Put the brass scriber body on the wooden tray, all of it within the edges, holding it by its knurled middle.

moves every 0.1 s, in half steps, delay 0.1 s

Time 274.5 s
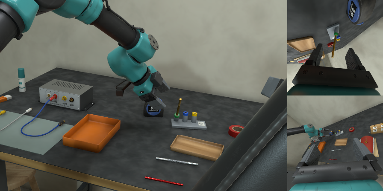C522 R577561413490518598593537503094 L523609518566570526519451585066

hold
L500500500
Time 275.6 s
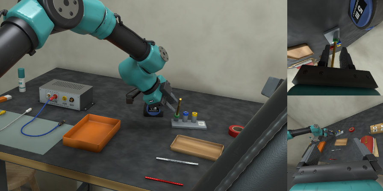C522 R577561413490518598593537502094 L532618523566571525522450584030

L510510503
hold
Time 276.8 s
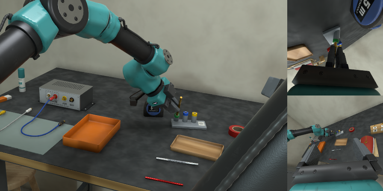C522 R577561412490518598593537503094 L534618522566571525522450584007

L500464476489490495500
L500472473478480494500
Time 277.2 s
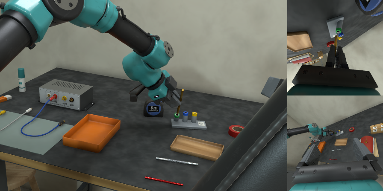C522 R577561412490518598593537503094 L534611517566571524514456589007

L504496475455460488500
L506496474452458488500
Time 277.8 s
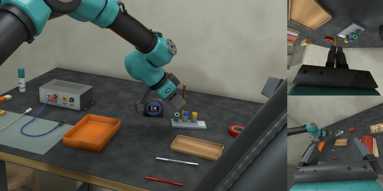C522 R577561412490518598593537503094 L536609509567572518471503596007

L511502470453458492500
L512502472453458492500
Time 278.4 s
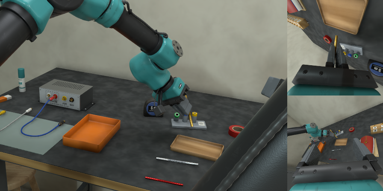C522 R577561412490518598593537503094 L540610498567573510434554552007

L516506474450458496500
L515508477453458497500
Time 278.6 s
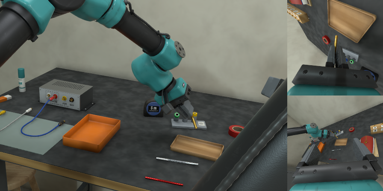C522 R577561412490518598593537503094 L542611495568573508428563530007

L514508478453456497500
L515508480452456498500
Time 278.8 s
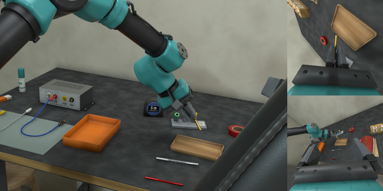C522 R577561413490518598593537503094 L544611493568574505426567506007

L516508481452458498500
L514510482453458499500
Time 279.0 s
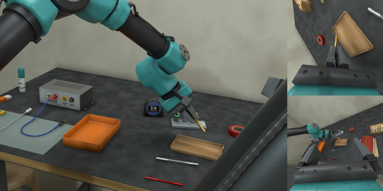C522 R577561412490518598593537503094 L545612491568574503428567482007

L511510485453458499500
L512512486451456501500
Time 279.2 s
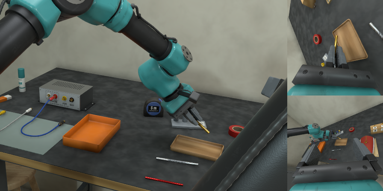C522 R577561412490518598593537503094 L547613489568574501433562459007

L512514489452458502500
L510514490452458502500
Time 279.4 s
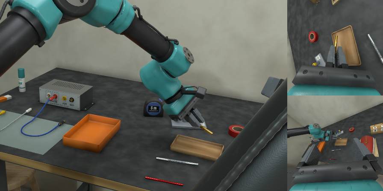C522 R577561413490518598593537503094 L548615487568573498442552437007

L508514494454458501500
L508514497455458503500
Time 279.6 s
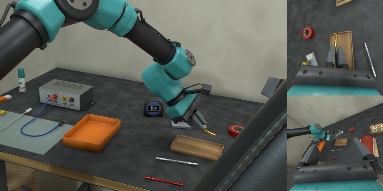C522 R577561412490518598593537503094 L549616486568574496450542425007

L506516498459462505500
L506516498464468504500
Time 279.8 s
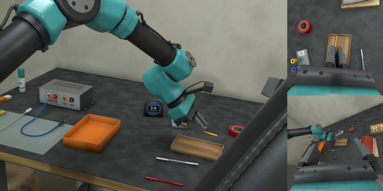C522 R577561413490518598593537503094 L551618486568573494467524409007

L504518499472476503500
L502518499480482502500
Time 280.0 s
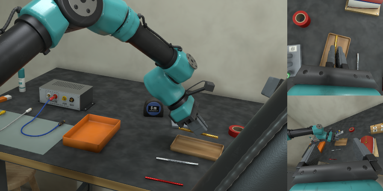C522 R577561412490518598593537503094 L551619485568573493476513404007

L502512499488490501500
L500504500
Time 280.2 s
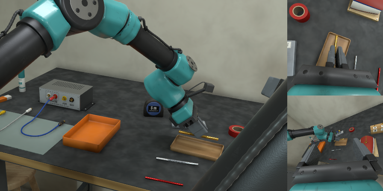C522 R577561412490518598593537503094 L551622485568573491485501401007

hold
hold
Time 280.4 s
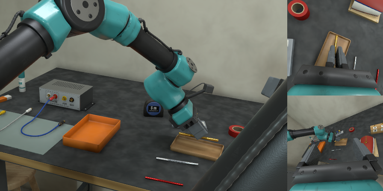C522 R577561412490518598593537503094 L552622485568573491487500401007

L502518499
L502534499500498500500
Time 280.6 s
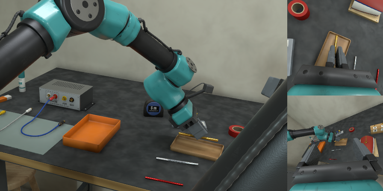C522 R577561412490518598593537503094 L552623485568573491487500401007

L500534500
L500526500
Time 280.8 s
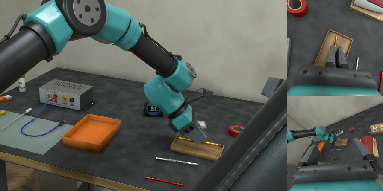C522 R577561412490518598593537503094 L552627485568573491488500401007

L500522500
L500514500
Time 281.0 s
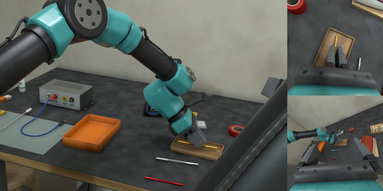C522 R577561412490518598593537503094 L552630485568573491487500401007

hold
hold
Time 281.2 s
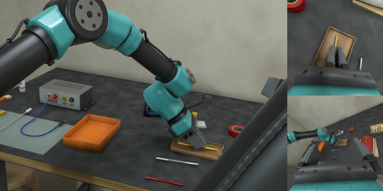C522 R577561412490518598593537503094 L552631485568573491488500401007

hold
L500502500501500502527
hold
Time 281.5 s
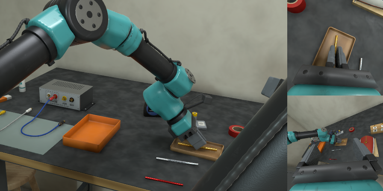C522 R577561412490518598593537503094 L552631485568572491488500401007

hold
hold
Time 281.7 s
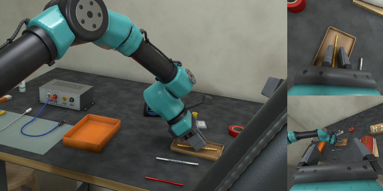C522 R577561412490518598593537503094 L552631485568573492488500401018

hold
hold
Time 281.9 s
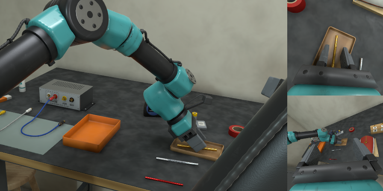C522 R577561412490518598593537503094 L552631485568573492488500401034

L500492500
L498476501
L497456500
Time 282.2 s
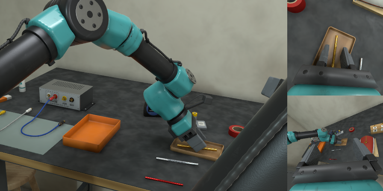C522 R577561413490518598593537503094 L552631485568573492488500401034

L493440497
L485428493
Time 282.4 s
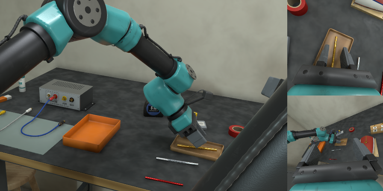C522 R577561413490518598593537503094 L551626485568573492488500401034

L473418490
L465420486
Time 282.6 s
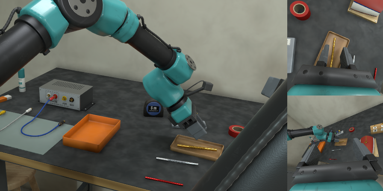C522 R577561412490518598593537503094 L550618484568573492488500401034

L459434480
L459450478
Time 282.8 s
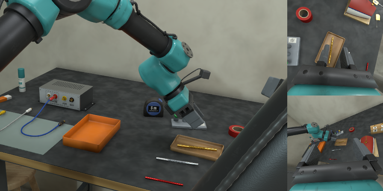C522 R577561412490518598593537503094 L546609483568573492488500401034

L465464478
L477480485
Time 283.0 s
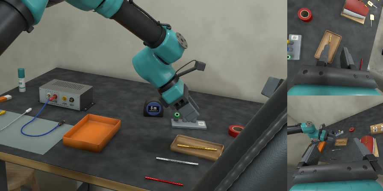C522 R577561412490518598593537503094 L541603480568573492488500401034

L490492493
hold
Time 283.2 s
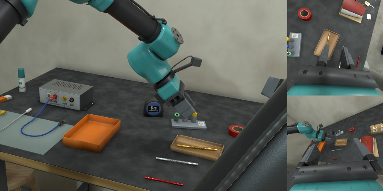C522 R577561412490518598593537503094 L539601478568573492488500401034

hold
hold
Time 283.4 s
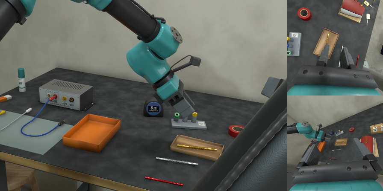C522 R577561412490518598593537503094 L538601478568573492488500401034

hold
hold
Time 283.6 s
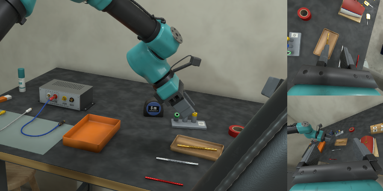C522 R577561412490518598593537503094 L538601478568573492488500401034

hold
hold
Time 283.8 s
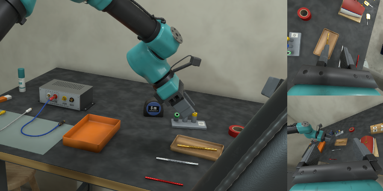C522 R577561412490518598593537503094 L538601478568573492488500401034

hold
hold
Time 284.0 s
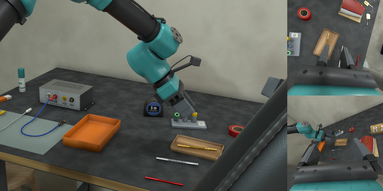C522 R577561412490518598593537503094 L538601478568573492488500401034

done
